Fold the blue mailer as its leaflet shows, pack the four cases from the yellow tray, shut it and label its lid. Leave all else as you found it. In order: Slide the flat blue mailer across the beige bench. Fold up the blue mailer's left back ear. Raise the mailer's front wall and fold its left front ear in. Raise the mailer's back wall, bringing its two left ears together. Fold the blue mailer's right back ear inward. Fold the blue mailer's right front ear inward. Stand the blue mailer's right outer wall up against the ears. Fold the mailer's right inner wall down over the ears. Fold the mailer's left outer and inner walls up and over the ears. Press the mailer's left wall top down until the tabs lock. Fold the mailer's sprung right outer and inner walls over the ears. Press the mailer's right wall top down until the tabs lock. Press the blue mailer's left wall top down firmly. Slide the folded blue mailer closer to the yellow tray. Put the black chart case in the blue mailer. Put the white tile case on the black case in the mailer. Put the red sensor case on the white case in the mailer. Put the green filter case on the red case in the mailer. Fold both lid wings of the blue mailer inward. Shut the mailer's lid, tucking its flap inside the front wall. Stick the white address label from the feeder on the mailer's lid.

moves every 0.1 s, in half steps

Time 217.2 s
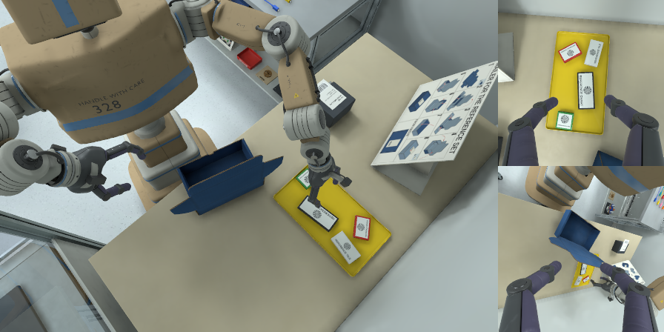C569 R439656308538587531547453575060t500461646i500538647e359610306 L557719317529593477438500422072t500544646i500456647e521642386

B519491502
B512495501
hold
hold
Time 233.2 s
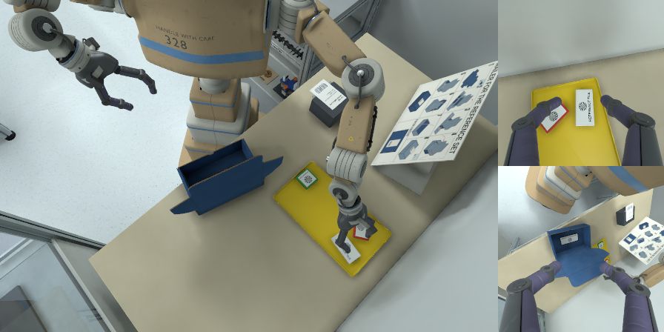C569 R436656355549587500584453528060t500461646i500538647e372610404 L580734285533582453418500443060t500539646i500462647e569656368

L494536499
L493572495500502500500
L494576497
L496564502
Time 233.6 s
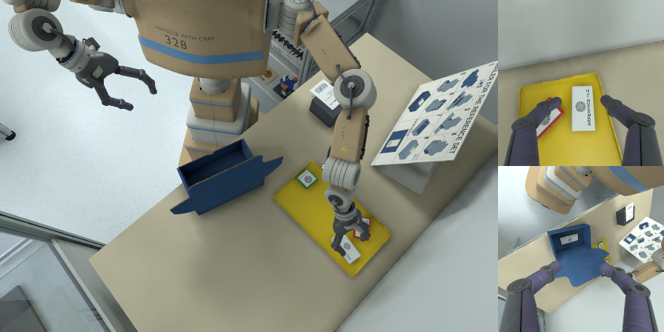C569 R436656355549587500584453528060t500461646i500538647e372610404 L580746284532582453417501444060t500539646i500462647e565663366

L496554504
L497546506e486546498
L498534504
L500522504
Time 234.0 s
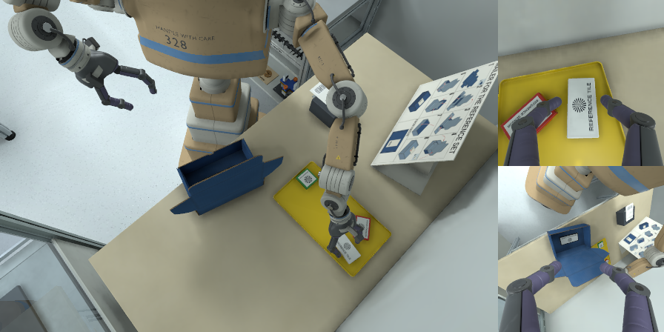C569 R436656355549587500584453528060t500461646i500538647e372610404 L579757284532582453417500444060t500539646i500462647e563672365

hold
L500498504
L500498504
hold
Lt500494500i500506500
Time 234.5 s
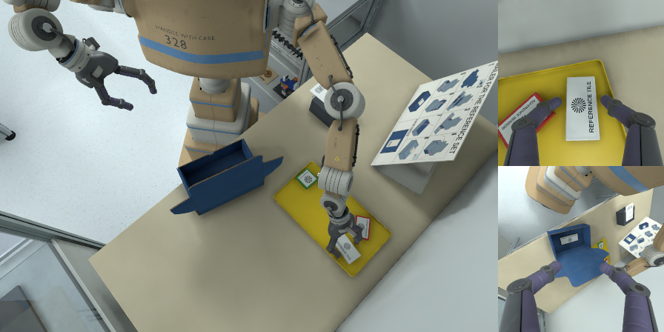C569 R436656355549587500584453528060t500461646i500538647e372610404 L579759284532582453417500444060t500539646i500462646e562673365

Lt500488500i500512500
Lt500488500
Lt500497499i500505499
Lt500492498i500513497
Lt500485496i500522494
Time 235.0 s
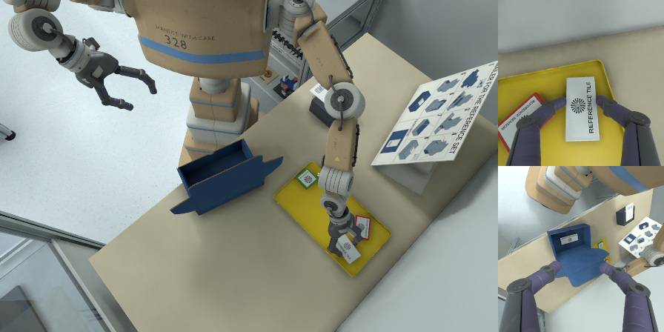C569 R436656355549587500584453528060t500461646i500538647e372610404 L579759284532582453417500444044t500531646i500470646e562673365

Lt500483495i500524493
Lt500482495i500524493
Lt500482495
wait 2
L498486504
L496468504
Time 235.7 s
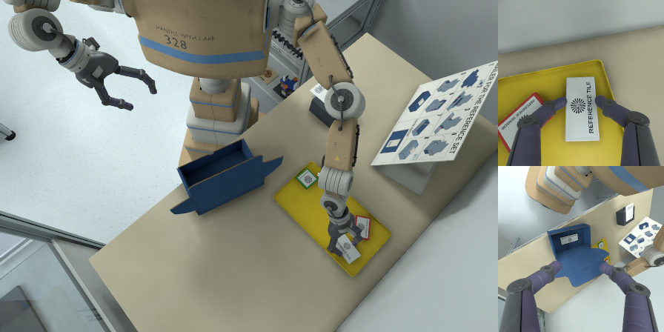C569 R436656355549587500584453528060t500461646i500538647e372610404 L579758284532582453417500444042t500529646i500471646e562673365

L495424505
L490388517504502500500
L474400553514504502500
L455434589524506505500
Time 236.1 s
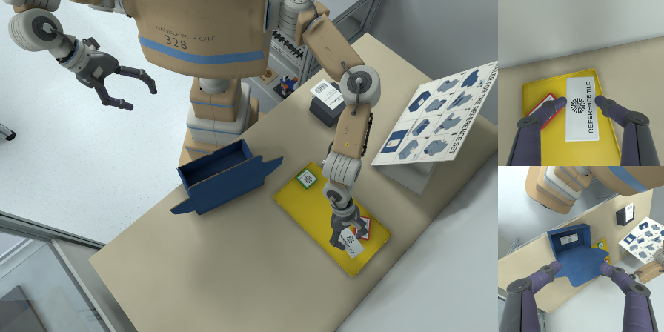C569 R436656355549587500584453528060t500461646i500538647e372610404 L576740289531584455416502445042t500529646i500471646e570659368

L445464606530508506500
L442478614534508504500
L440484618536508504500e494464501
L438486620536508504500e486450500
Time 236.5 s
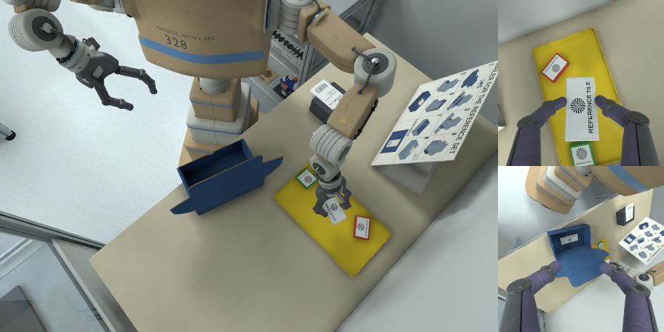C569 R436656355549587500584453528060t500461646i500538647e372610404 L565736310526592470413509452042t500529646i500471646e574651372

L440486618536506504500e482450500
L440486620536506506500e478450499
L439488622536508506500e478458499
L440488620536508506500e474464497
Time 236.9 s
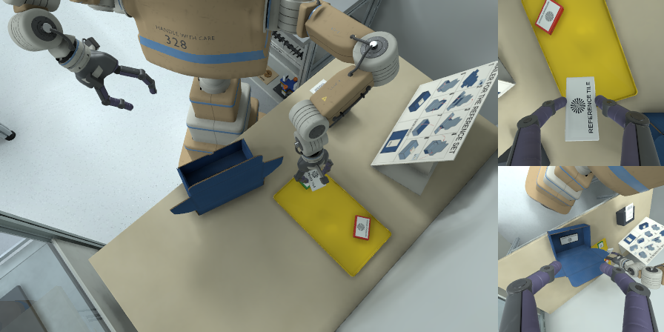C569 R436656355549587500584453528060t500461646i500538647e372610404 L552734335521597492410516460042t500529646i500471646e571641373

L442488616536508504500e473476493
L440486618536508504500e475488489
L440488618536508506500e473498487
L435490611534508506500e470500482
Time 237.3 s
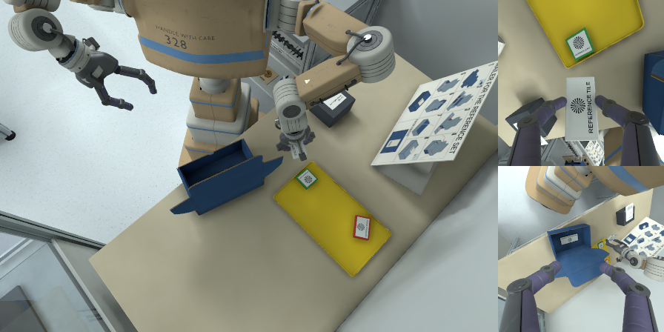C569 R436656355549587500584453528060t500461646i500538647e372610404 L537731364517597517406521472042t500529646i500471646e567637372

L418492583517512506500e452498476
L400494545497516508500e431494472
L392500493475518509500e415490472
L391506451459520509500e404490475
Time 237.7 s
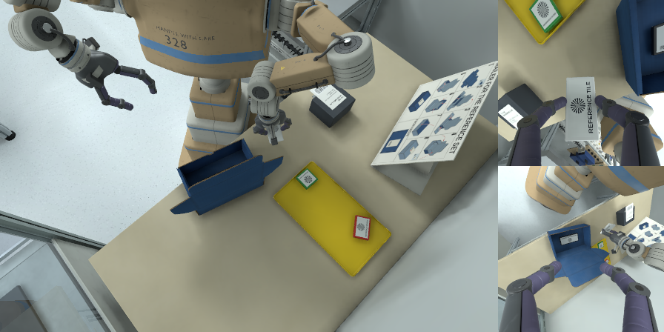C569 R436656355549587500584453528060t500461646i500538647e372610404 L517731373515598513403517483042t500529646i500471646e553635366

L394508429450520510500e399492482
L396510425446520510500
L400510426446518510500
L398510424446520512500
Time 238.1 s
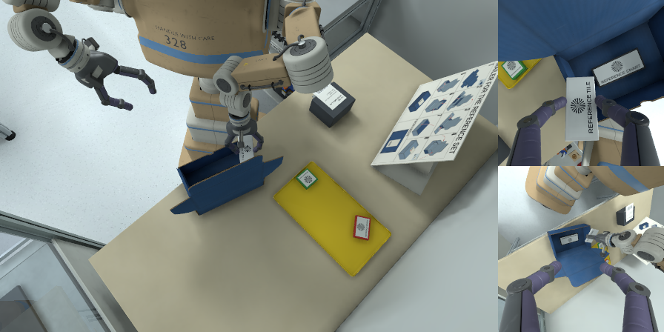C569 R436656355549587500584453528060t500461646i500538647e372610404 L494734355509596474400507493042t500529646i500471646e530635363

L400510424444520512500
L405508430448518510500
L442504459467512506500
L480500486
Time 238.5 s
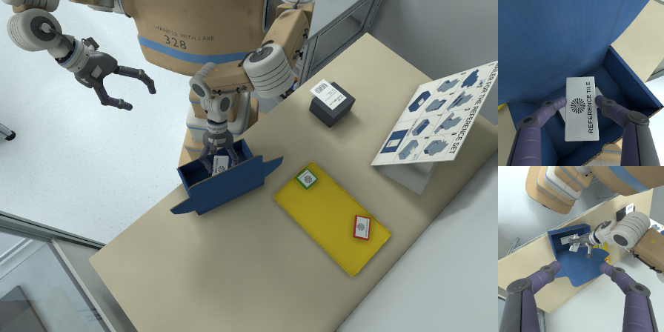C569 R435656355549587500584453528060t500461646i500538647e372610404 L476736340499583444400501504042t500529646i500471646e512641364

hold
hold
hold
L502496502
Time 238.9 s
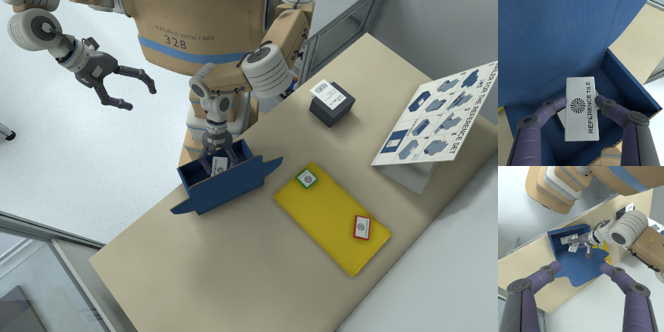C569 R436656356549587500584453528060t500461646i500538647e372610404 L476736340498582443400501504042t500529646i500471646e511641364

L502514502
L502548504
L501570506
L501576506
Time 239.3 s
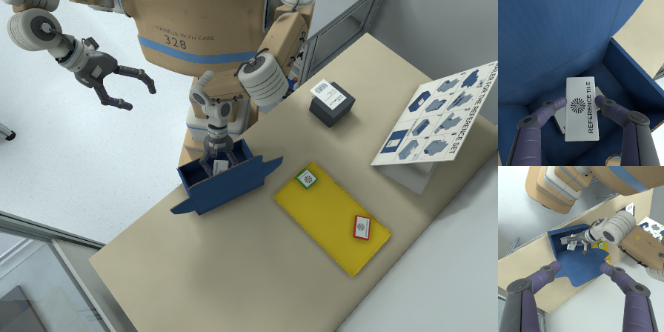C569 R435656356549587500584453528060t500461646i500538647e372610404 L476743340498582443400501504042t500529646i500471646e509649363

L502564504
L502540504
L502520504
hold
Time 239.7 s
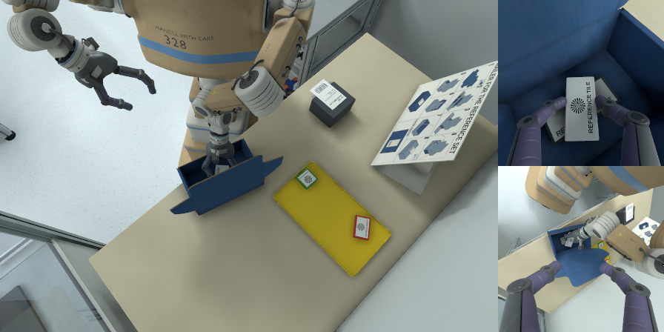C569 R435656356549587500584453528060t500461646i500538647e372610404 L476756340498582443400501504042t500529646i500471646e507658362

L502500502500500502500
hold
hold
Lt500491498i500513497
Lt500501500i500501500
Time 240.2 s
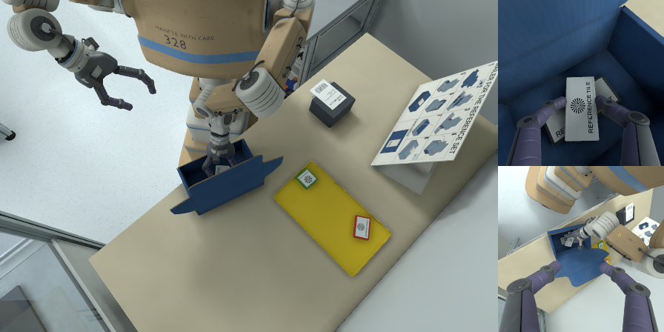C569 R435656355549587500584453528060t500461646i500538647e372610404 L476756340497582443400500504043t500530646i500470646e508658362

Lt500502500i500498500
L502496502t500504500i500496500
Lt500510500i500490500
Li500490500
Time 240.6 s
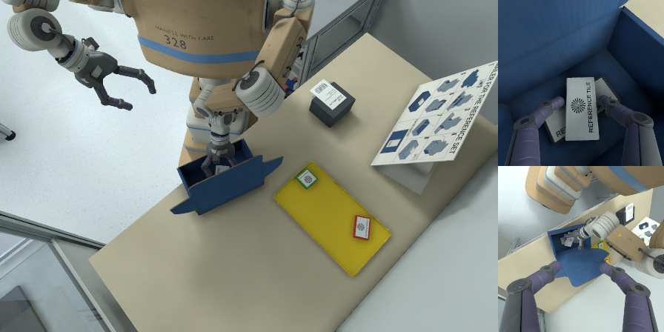C569 R435656356549587500584453528060t500461646i500538647e372610404 L476756340497582443400500504057t500538646i500464647e508658362

Li500493500
Lt500502500i500498500
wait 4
L500468502e502472502
L500418502e511428505
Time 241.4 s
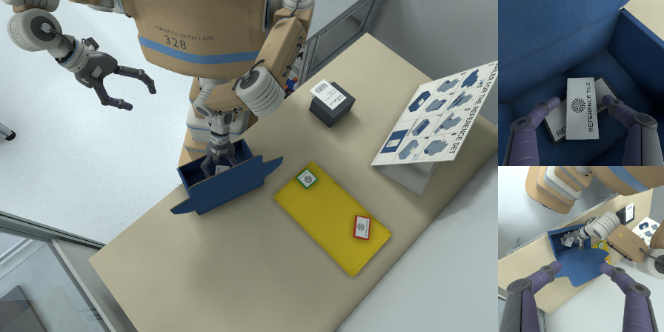C569 R435657355549587500584453528060t500461646i500538647e372610404 L476753340497582443400500504065t500541646i500460647e508656362

L515396510502490500500e517410510
L540406523508474501500e518406518
L566436538514458502500e515412524
L591470551520442502500e524440517
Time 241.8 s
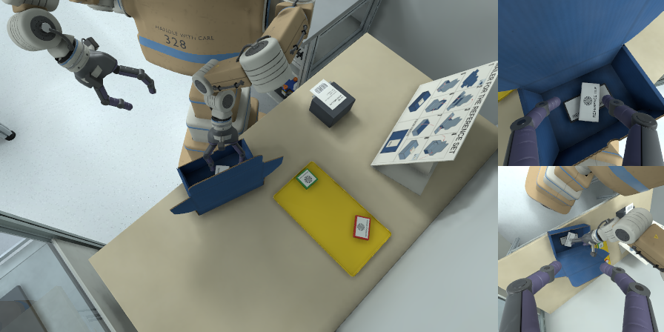C569 R435656356549587500584453528060t500461646i500538647e372610404 L483735345505585447401498488065t500541646i500460647e511636366

L606488557524430503500e546468501
L610494557526428503500e567484492
L610496557526428503500
L610498557526428501500
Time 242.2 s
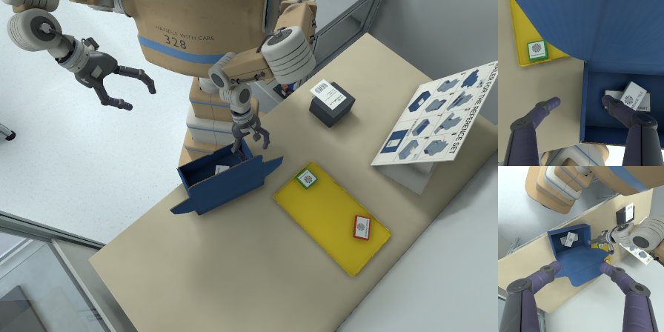C569 R436656355549587500584453528060t500461646i500538647e372610404 L507734357523593471420501440065t500541646i500460647e525630366

L612498558526426503500
L614498554524426505500
L613500529519424508500
L612504489509422513500
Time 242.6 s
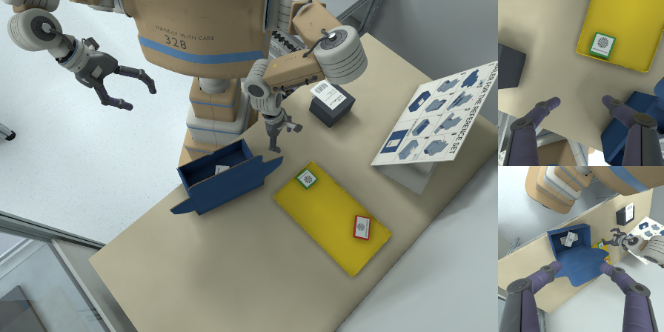C569 R436656355549587500584453528060t500461646i500538647e372610404 L528734368527596498456510411065t500541646i500460647e554632368

L606508452498422518500
L591510426488428519500
L581510413482436518500
L579510409480438516500e564546540
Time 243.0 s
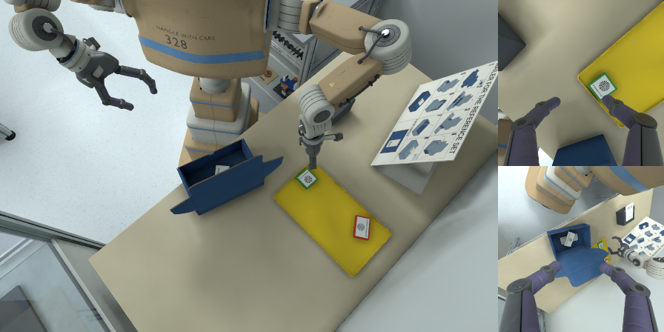C569 R436656355549587500584453528060t500461646i500538647e372610404 L549736355510599506510505401065t500541646i500460647e580640381

L577510408478438516500e549554530
L579512407478436516500e538556523
L579512409478436518500
L575512408478438518500
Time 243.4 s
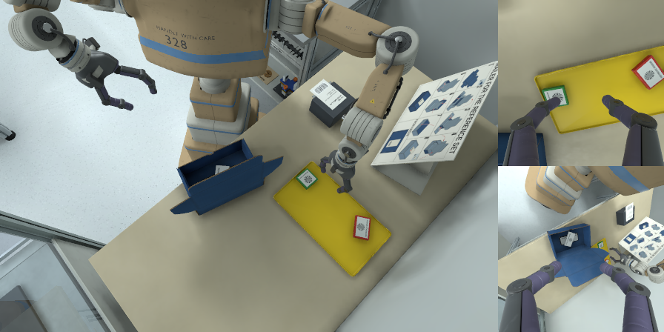C569 R436656355549587500584453528060t500461646i500538647e372610404 L569740332495599491560496420065t500541646i500460647e589651386

L573510408478438516500
L576510406478436516500
L573510408478436518500
L573510408478436518500
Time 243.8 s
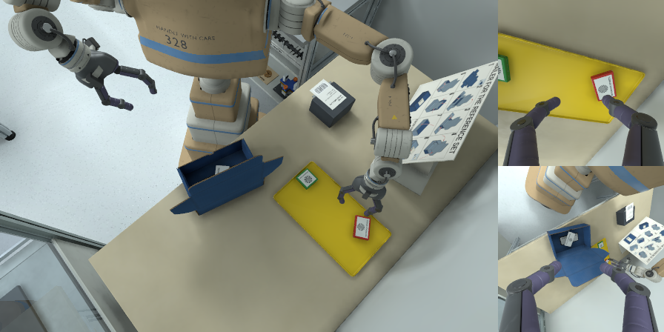C569 R436656355549587500584453528060t500461646i500538647e372610404 L586743311490596473591497458065t500541646i500460647e586657382

L555506430480452512500
L524502465489476505500
hold
hold
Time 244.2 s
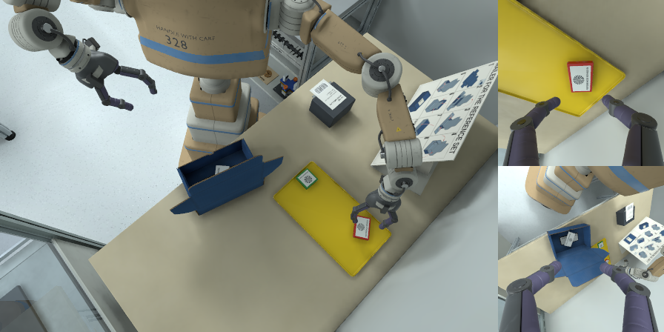C569 R436656355549587500584453528060t500461646i500538647e372610404 L594744301492593464598501479065t500541646i500460647e582662378

hold
L498524502t500501500i500498500
L498550500
L496556500i500499500
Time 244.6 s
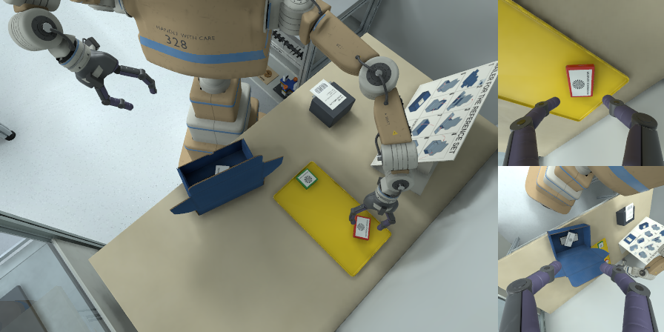C569 R436656356549587500584453528060t500461646i500538647e372610404 L594748301492593464598500479066t500542646i500459647e581665377

L498548504498500500500
L498532504
L498520504
L498508504
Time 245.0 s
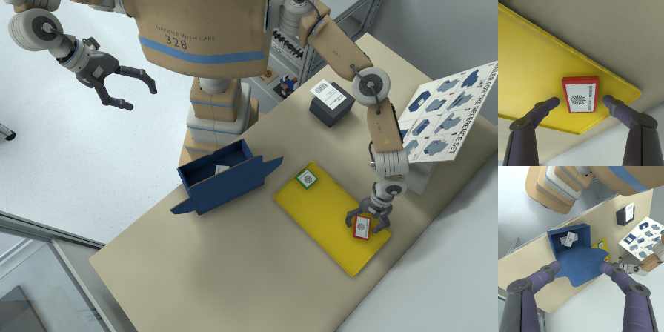C569 R436656355549587500584453528060t500461646i500538647e372610404 L594758301492593464598500479067t500542646i500458647e579671375

hold
hold
Lt500494500i500506500
Lt500488500i500512500
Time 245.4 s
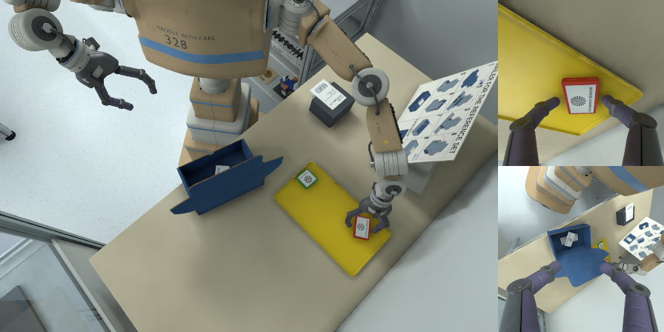C569 R436656355549587500584453528060t500461646i500538647e372610404 L594759300492593463598501479062t500539646i500460646e579671375

Lt500488500
Lt500489500i500512500
Lt500496499i500506499
Lt500491498i500515497
Lt500485495i500524493
Lt500484495i500524493
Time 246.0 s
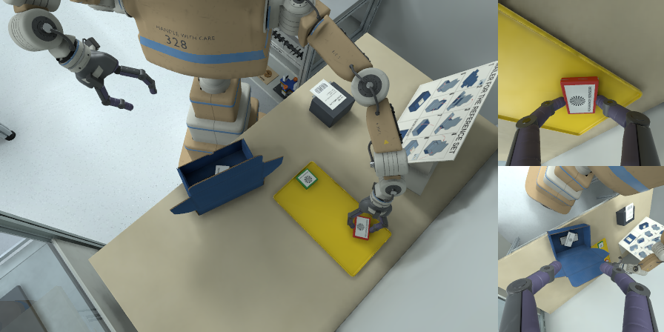C569 R436656355549587500584453528060t500461646i500538647e372610404 L594759300492593463598500479045t500530646i500469646e579671375

L497498506t500482495i500525493
hold
hold
L497486506
L497470506498500498500
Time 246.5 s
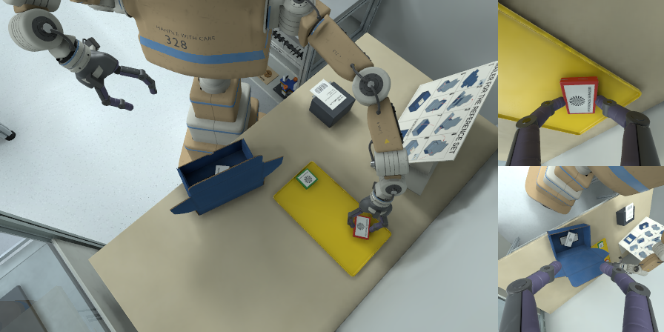C569 R436656355549587500584453528060t500461646i500538647e372610404 L594757301492593463598500479044t500530645i500469646e579671376

L495438507489500495500
L492408513477500489500
L476406533483496492500
L448430564500492498500
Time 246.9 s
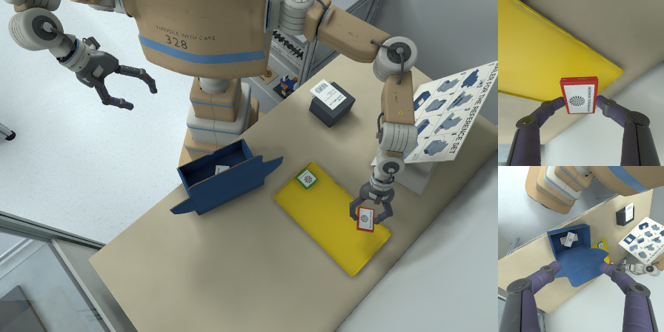C569 R436656356549587500584453528060t500461646i500538647e372610404 L590740305499588453598492482044t500530645i500469646e592662390

L427458586516488504500
L418478597527486509500
L418490599533486512500
L418492601535486512500
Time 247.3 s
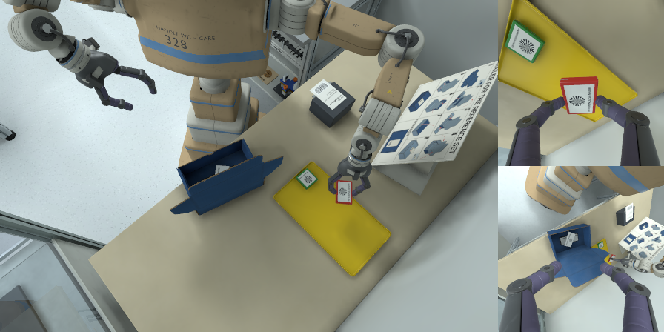C569 R436656355549587500584453528060t500461646i500538647e372610404 L575736324498594467600499491044t500530645i500469646e596659396

L417492603537484512500
L415494605537484512500e484474480
L413494603537486512500e482464478
L417492603537486512500e480468478
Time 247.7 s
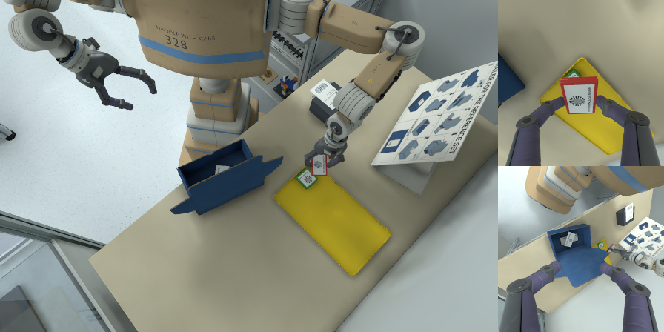C569 R436656355549587500584453528060t500461646i500538647e372611404 L557735346492599489600508503044t500530645i500469646e594654394

L417492603537484512500e480476478
L415494603535484512500
L406494582527484507500
L390496545514482502500
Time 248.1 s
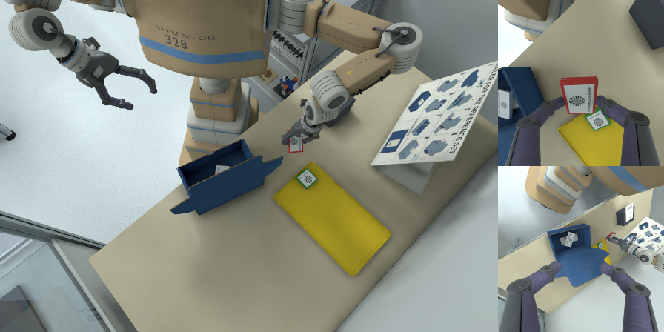C569 R436656356548587500584454528060t500461646i500538647e372610404 L536734367485598510597513519044t500530645i500469646e591651389

L376498508499480494500
L376500473484482486500
L376500455476484483500e352468406
L377502449474484485500e334470426
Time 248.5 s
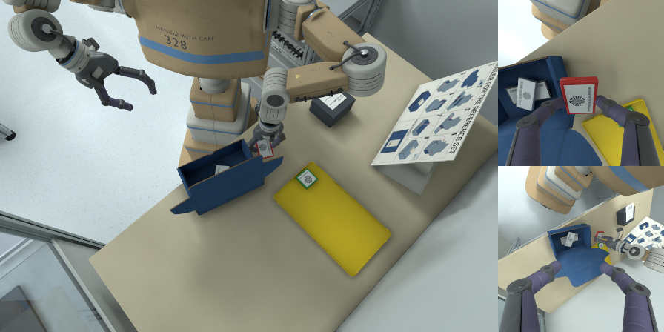C569 R436657355549587500584453528060t500461646i500538647e372610404 L509734359496600495595505531044t500530645i500469646e565645368

L381502448472482485500e318466452
L381502448470482482500e312472476
L378502445468484482500e302480503
L380504444470484482500e308500526
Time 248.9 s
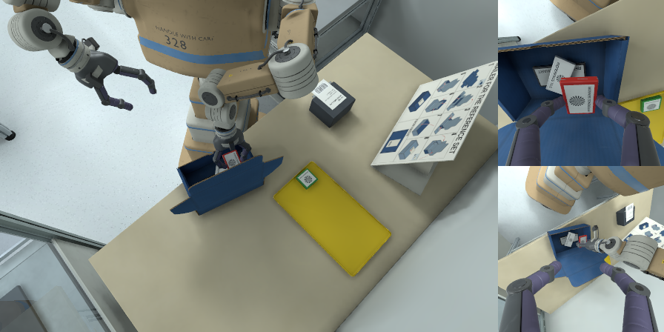C569 R436656355549587500584453528060t500461646i500538647e373610404 L484735345512596474591500542044t500530645i500469646e525638362

L406502457476486485500
L457500485
L490500499
L504500502498500502500
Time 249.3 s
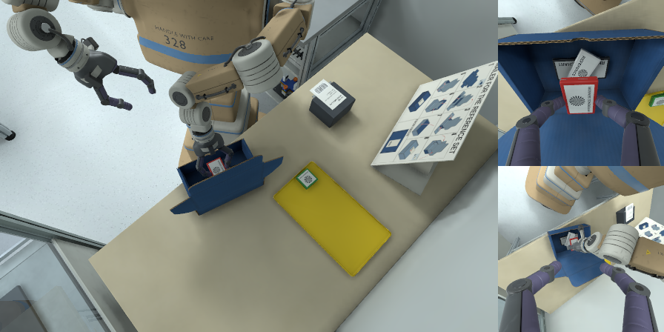C569 R436656356549587500584453528060t500461646i500538647e373610404 L475735341518593467589499546044t500530645i500469646e506640366

hold
hold
hold
hold
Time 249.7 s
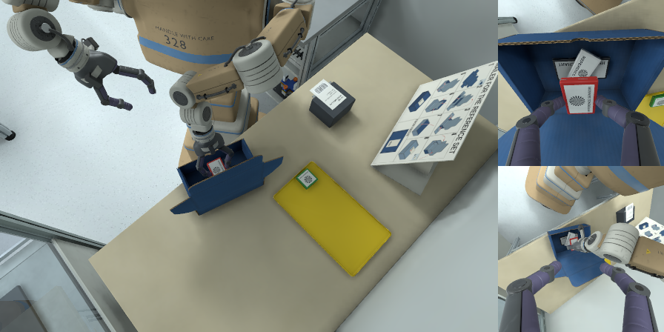C569 R435656356549587500584453528060t500461646i500538647e372611404 L475736341517593467589500546044t500530645i500469646e506640366

L506498503
L507498505
hold
hold
hold
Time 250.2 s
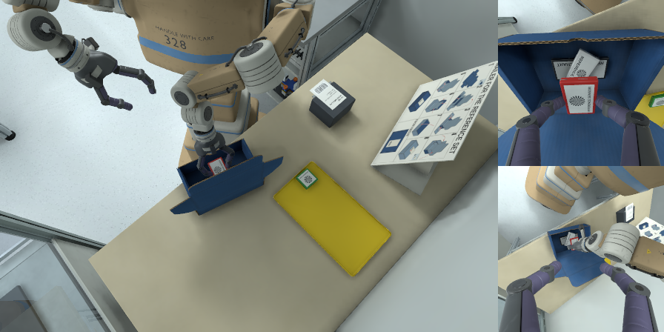C569 R435656356549587500584453528060t500461646i500538647e372611404 L476736341517593467589500546044t500530645i500469646e507640366

L502552502
L502600502
L500586504
L500544504
